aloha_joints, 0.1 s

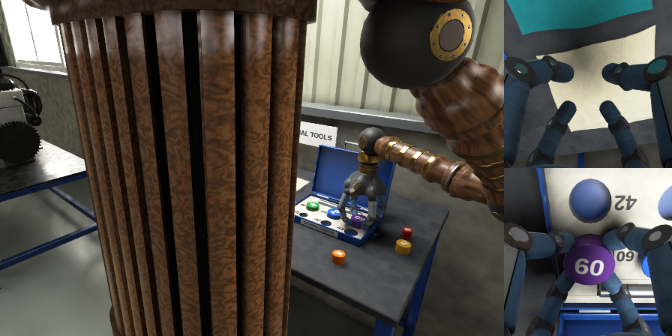R joints 34 51 -94 103 51 -95 21, 569 -21 37, 0 0 -100, 66 75 0, 53, tips 0 -35 178, 37 0 178, 0 38 178, -35 1 178. L joints 79 62 -91 115 64 -100 -20, 560 421 157, 0 0 -100, -58 82 0, 53, tips 0 36 179, 36 0 179, 0 -36 179, -36 0 179. Torso joints 418. Base. Camera -367 -380 579, 69 64 -36, 68 -73 1
[1.377, 1.081, -1.594, 2.015, 1.112, -1.751, -0.355, 0.27, 0.000, 0.036, 0.179, 0.036, 0.000, 0.179, 0.000, -0.036, 0.179, -0.036, 0.000, 0.179, 0.586, 0.886, -1.645, 1.803, 0.886, -1.663, 0.365, 0.27, 0.000, -0.035, 0.178, 0.037, 0.000, 0.178, 0.000, 0.038, 0.178, -0.035, 0.001, 0.178, 0.418, 0.000, 0.000, 0.000]

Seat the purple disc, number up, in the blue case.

[1.377, 1.082, -1.594, 2.016, 1.112, -1.751, -0.355, 0.27, 0.000, 0.036, 0.179, 0.037, 0.000, 0.179, 0.000, -0.036, 0.178, -0.037, -0.001, 0.179, 0.589, 0.884, -1.647, 1.806, 0.883, -1.661, 0.366, 0.20, 0.000, -0.036, 0.178, 0.037, -0.001, 0.178, 0.001, 0.038, 0.178, -0.034, 0.001, 0.178, 0.418, 0.000, 0.000, 0.000]
